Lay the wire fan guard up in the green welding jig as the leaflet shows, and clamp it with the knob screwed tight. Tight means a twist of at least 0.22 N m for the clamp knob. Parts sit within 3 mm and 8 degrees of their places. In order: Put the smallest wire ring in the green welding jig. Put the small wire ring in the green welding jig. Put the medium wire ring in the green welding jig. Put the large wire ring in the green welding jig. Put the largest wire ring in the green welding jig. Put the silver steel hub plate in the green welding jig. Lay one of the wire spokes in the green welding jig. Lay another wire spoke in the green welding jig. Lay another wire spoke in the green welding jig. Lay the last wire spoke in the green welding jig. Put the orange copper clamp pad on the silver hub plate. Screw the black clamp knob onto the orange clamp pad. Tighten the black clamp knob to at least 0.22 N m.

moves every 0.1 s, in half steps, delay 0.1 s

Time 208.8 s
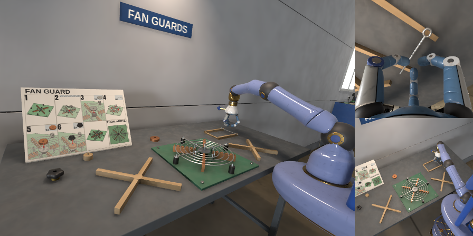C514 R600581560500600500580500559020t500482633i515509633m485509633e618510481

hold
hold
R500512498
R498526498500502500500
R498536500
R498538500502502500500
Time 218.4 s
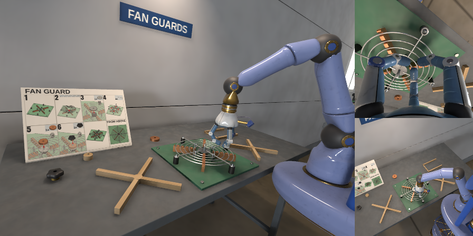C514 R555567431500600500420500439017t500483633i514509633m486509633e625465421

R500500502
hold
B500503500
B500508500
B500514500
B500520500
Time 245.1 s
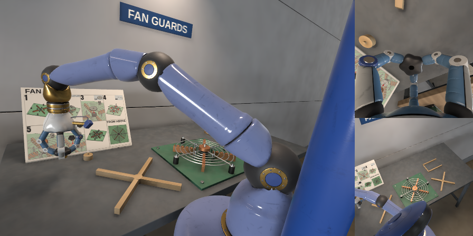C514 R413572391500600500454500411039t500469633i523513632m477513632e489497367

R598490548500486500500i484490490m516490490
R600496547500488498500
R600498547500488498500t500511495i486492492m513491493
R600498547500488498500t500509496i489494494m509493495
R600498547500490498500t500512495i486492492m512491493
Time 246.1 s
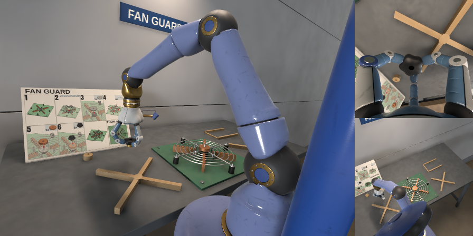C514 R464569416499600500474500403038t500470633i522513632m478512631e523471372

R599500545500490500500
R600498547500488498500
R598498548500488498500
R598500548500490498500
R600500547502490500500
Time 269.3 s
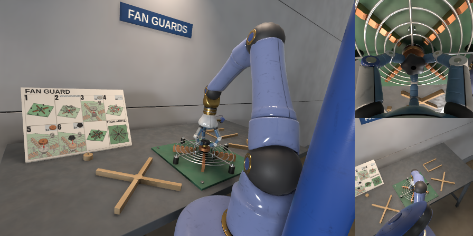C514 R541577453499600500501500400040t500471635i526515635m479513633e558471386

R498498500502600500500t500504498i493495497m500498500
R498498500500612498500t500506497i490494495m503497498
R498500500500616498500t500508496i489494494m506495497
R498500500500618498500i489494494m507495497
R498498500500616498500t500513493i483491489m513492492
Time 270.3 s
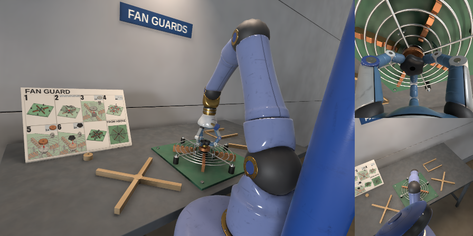C514 R540577453500600500407500536040t500471634i524514634m476514633e547471385

R500498498500614498500
R500498498500614500500t500506497i495496497
R500498498500614498500t500507497m505495498
R502498498500612498500i494495496m506494497
R499498496500614498500
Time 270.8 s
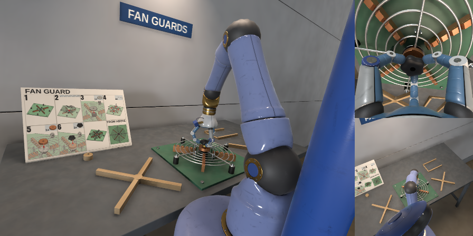C514 R540577453501600500482500598040t500473633i524515634m476515634e541471384

R499498496500614500500i494495496
R499498496500614500500
R499498496502614498500
R499498496502614498500
R499498494500614500500
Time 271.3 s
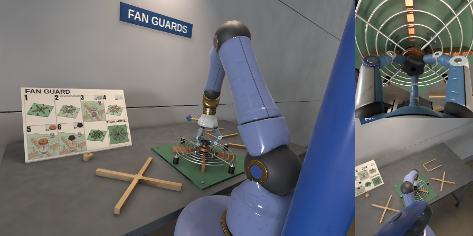C514 R541577453501600500575500566040t500474633i524515634m476516634e534473384

R497498494500614500500i493495496m505491497
R497498496500612498500i492495496
R497498496500614498500
R497498494502614500500
R495498495502614498500
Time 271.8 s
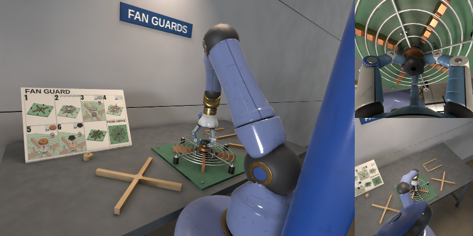C514 R541577453500600499595500469040t500474633i525515634m477516634e527476384

R495498497500612498500e459518495
R495498497500614498500
R495498497500614498500t500505497i491497496
R493498497500612500500t500504498i493498497m504494498
R494498499502596500500t500502499i497499499m501498499
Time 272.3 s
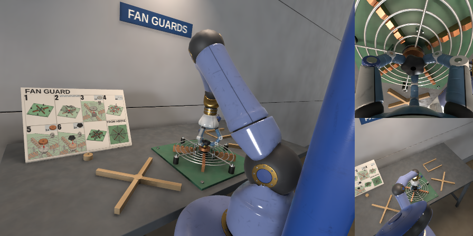C514 R541577453499600500522500403040t500473633i525515634m477515634e518480383

R494498499500574498500t500501500i501500500m500501500
R496498499500546498500t500499500i501501500m499501500
Ri501501500m498501500
Rt500498499i501501499m497501499
R500500500t500496500i503502501m495502501
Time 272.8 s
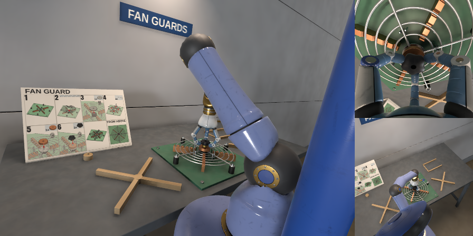C514 R540577453500600501476500403044t500470634i527516634m476517634e512483383

Rt500492505i506504505m492503505
Ri505503504m493502505
Rt500496504i502501503m496500504
R500500500500496500500m499499501
R500500500500476500500m500499500
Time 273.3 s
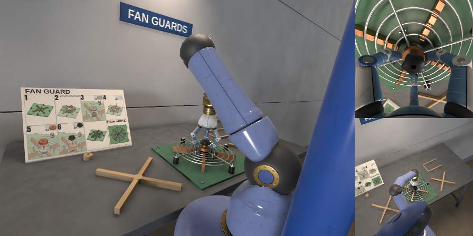C514 R540577453500600500477500403059t500463639i532519638m468519639e512483383

R500500500500450500500
R500498500500420502500
R500498500498398502500t500500499
R502498500498388500500
R500500500500386500500
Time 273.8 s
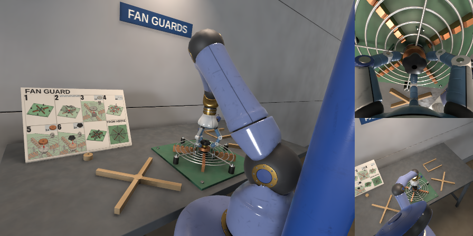C514 R540577453499600499539500408058t500463639i532518639m468519638e518480383

R500500500500386502500
R500500500500386502500
R500498500500386502500
R500498500500386502500
R500500500500388502500
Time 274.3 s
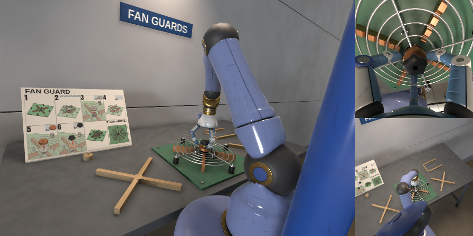C514 R540577453500600500599500487058t500463638i532518639m468519638e527475383

R500500500498388500500
R500500500498388500500
R500500500500386502500
R500498500500388502500
R500498500498388502500e520496500
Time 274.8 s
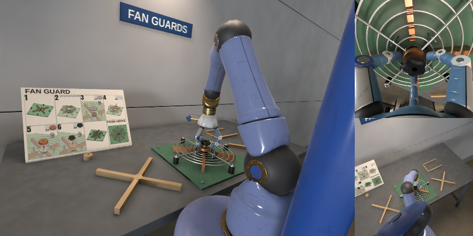C514 R540577453500600500563500578058t500463638i532518639m468519638e535473384

R500500500498386502500
R500500500500386502500
R500500500500388500500
R500500500500386500500
R500500500498388502500
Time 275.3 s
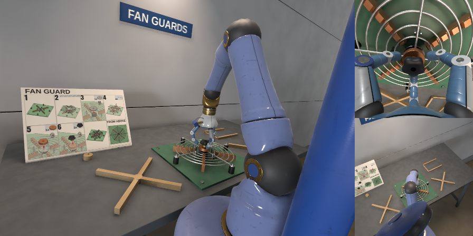C514 R540577453501600500465500594058t500463638i532518639m468519638e541471384

R500498498498388502500
R500498500500386500500
R500500500500386500500
R500500500500388502500
R500500500498386502500
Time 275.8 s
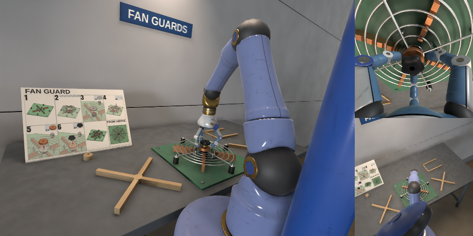C514 R540577453501600501404501529058t500463638i532518639m468519638e547471384

R500500500500386502500
R500500500500386500500
R500500500500386500500
R500500500500388502500
R500500500498386502500
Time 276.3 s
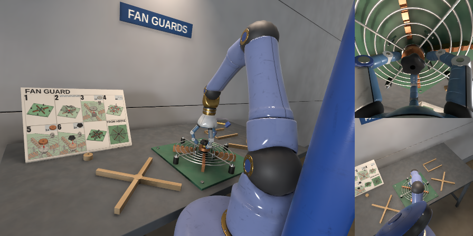C514 R540577453500600501433500426058t500463638i532518639m468519638e553471385

R502498500500392502500t500502498i498499497m502499497
R500498500500408502500t500508494i493496494m507496494
R500500498500430500500t500510496i498499499m503498499
R500500500500460500500t500509497i489493496m511493496
Rt500514495i479487490m520489491e513502504
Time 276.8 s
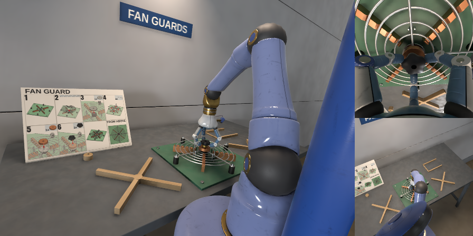C514 R540577453500600500508500400047t500470634i528517636m473516635e559471386

R500500500500498500500t500519490i471483481m526485482
Ri473483481m521488485
Ri475484482m520488486
R498498500t500518491m520488487
R498498500500504500500t500514494i480486488m515491492
R498498500500526500500i479486487m516491491
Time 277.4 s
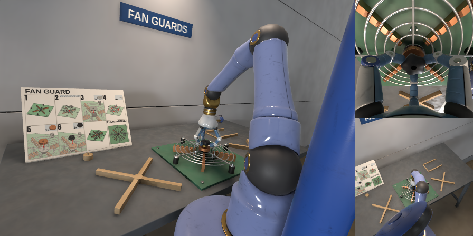C514 R541577453500600500511500401039t500472634i525516635m479512633e561472387

R498498500500552500500t500515492i478485486m517490490
R498498500500580500500t500517491i476485484m518489488
R498500500500600500500i477485484m518489489
R498500500500610498500
R498498498500612498500i477485485m517490490
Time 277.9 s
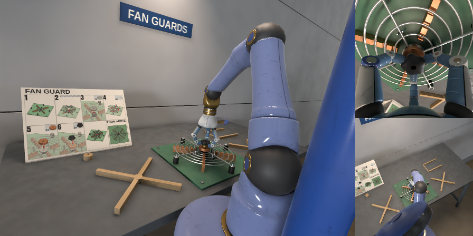C514 R541577453499600500459500409039t500471635i525515635m479512633e558471386

R500498498500614498500
R500498498500614498500
R500498498500612498500
R499500496500612498500
R499500496500612498500
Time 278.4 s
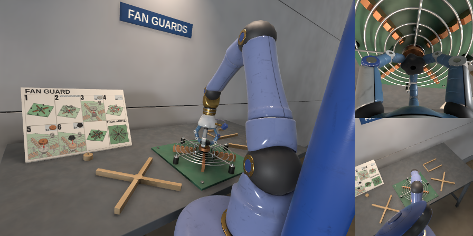C514 R541577453500600501401500487039t500471635i525515635m478512633e551471385

R499498496500612498500t500517491i479485486
R499498496500614498500
R499500494500614500500
R499500494500612500500
R497498494500612498500
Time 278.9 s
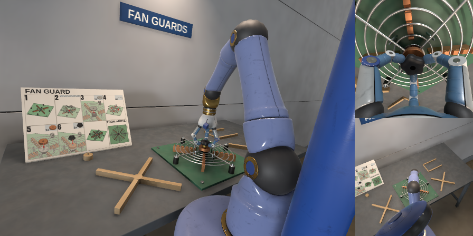C514 R541577454500600500437500577039t500472635i524515635m477512633e546471385

R497498494500610498500i481485486m518490490
R497500494500612498500
R497500494500612498500
R495500495500612498500t500514492
R495498495500612500500
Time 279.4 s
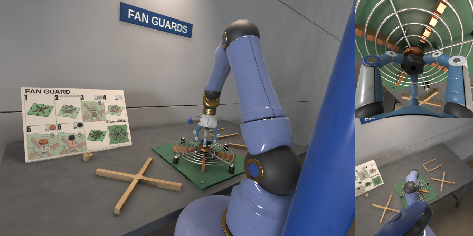C514 R541577453501600500532500595039t500473634i524515635m478514634e539472384

R495498497500612500500
R495500497500612500500
R493500497500614498500
R493498497500612498500m517488490
R493498497500612498500
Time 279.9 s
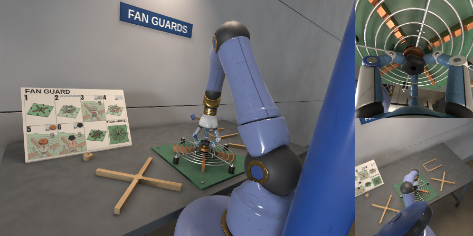C514 R541577453500600499597500523039t500473634i525515635m478514634e533473384

R494500499502612500500
R494498499502612500500
R494498499500612498500t500514492i478486486m516487491
R494498499500610498500e459518497
R496498501500598498500
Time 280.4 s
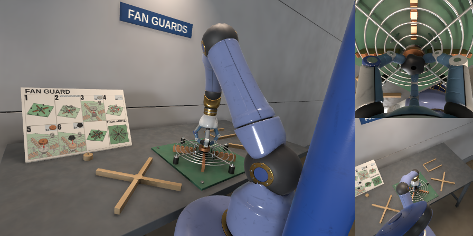C514 R541577453499600499571500430039t500473634i526514635m479514634e525476383

R496498501500580500500
R496500501502560500500i478487486m514487491
R496498501502546498500
R496498501500540498500
R496498501500538500500i478488486
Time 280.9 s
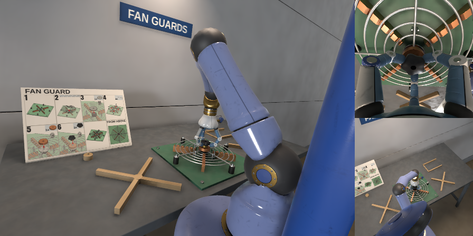C514 R541577453499600500512500401039t500472634i526514635m479514634e518479383

R498498500500538500500m513487491
R498498500500538498500
R498498500500540498500e474518501
R498498500500538500500e465524500
R498498500500528500500e468524502
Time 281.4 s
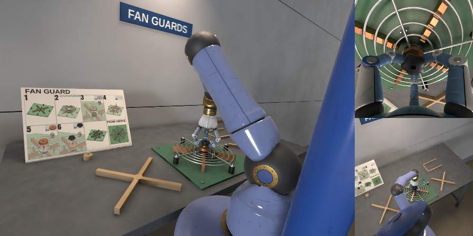C514 R541577453499600500481500402039t500472634i526513635m479514634e514482383

R500498500500520498500i477490486m512486492
R500498500500516498500e478520500
R500500500500514500500e470528501
R500500500500514500500e466534504
R500498500500514498500e468534504
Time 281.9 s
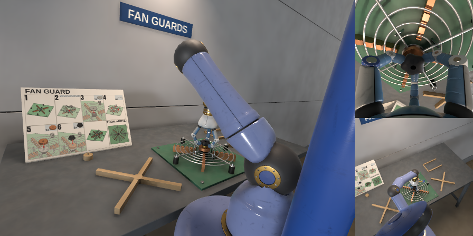C514 R540578453499600500461500408039t500472634i526512635m479514634e507488384

R500500500500500500500i476491486m511485492e502498500
Re514484500
hold
hold
hold
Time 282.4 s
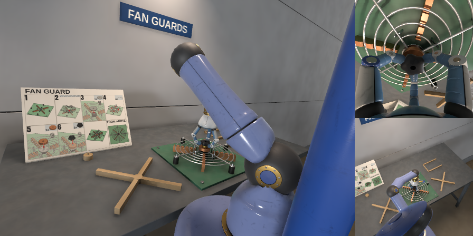C514 R541578453499600500459500409039t500472634i525513635m478513634e506489384

Rt500514492i479491488m513489493
Rt500507497i490496496m505494498
R500498500t500499500i499500500m500499500
Rt500499500i501500500m499500500
Rt500499500i501501500m499500500
Rt500498499i501501499m498500499
Rt500496500i502502499m497501500
Rt500492504i507505503m489505504
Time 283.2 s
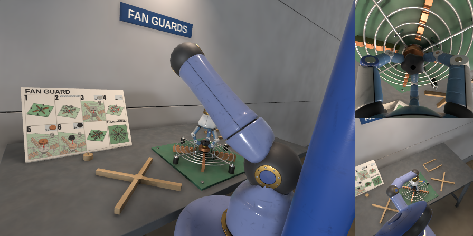C514 R540577453499600500459500409044t500469635i528514636m477515634e506489384

Rt500489510i509506509m485507510
Rt500494507i506505507m490505508
Rt500498504
Ri499500501m501500501
Rt500499501m501499500
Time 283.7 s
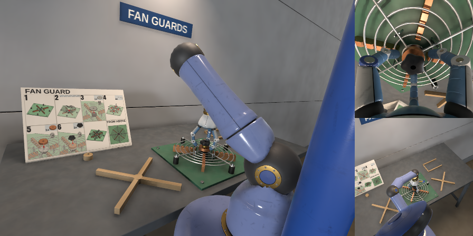C514 R541577453499600500459500409067t500459643i536521643m463521643e506489384

Rt500500499
Rt500499499
R500498500
hold
R500498500
R500498500
R500490500
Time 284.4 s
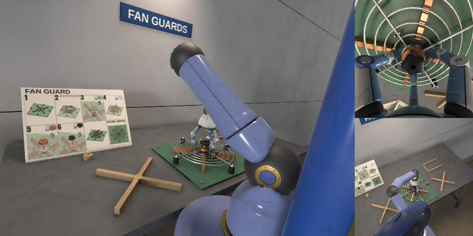C514 R541577453499600500459500409066t500459643i535520643m464521643e506489384

R500482500
R500462500e498496490
R500438500e494498487
R502422498500490500500e499488482
R505422493500478500500
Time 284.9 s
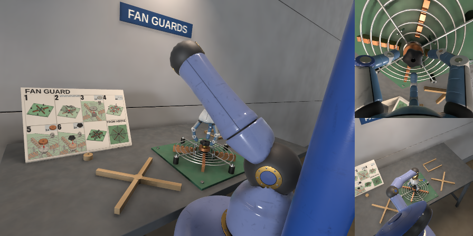C514 R541569453499600500459500409066t500459643i535520643m464521643e506488382

R508432490498462500500
R508448488498448500500
R508456488498438500500
R510460488500436500500
R510460486500438502500
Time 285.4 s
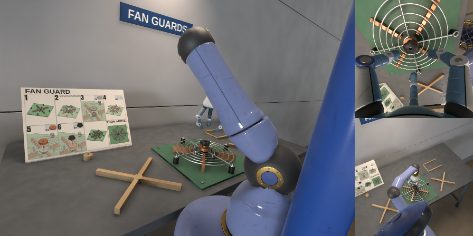C514 R542553450499600500495500400066t500459643i535520643m464520643e511480376

R510462486500442502500
R508468488498452500500
R505476493498464500500
R502488498500480500500
R502496498
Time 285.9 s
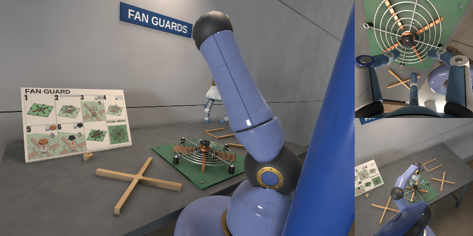C514 R544544447499600499541500409066t500459643i535520643m464520643e519472371

hold
hold
hold
hold
hold
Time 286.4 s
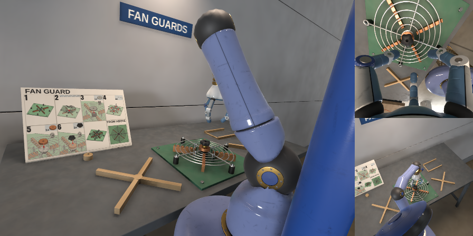C514 R545544447499600500544500410066t500459643i535520643m464520643e520472371

hold
hold
hold
hold
hold
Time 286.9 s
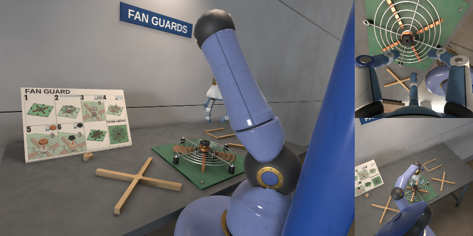C514 R545544447499600500543500410066t500459643i535520643m464520643e520472371

done
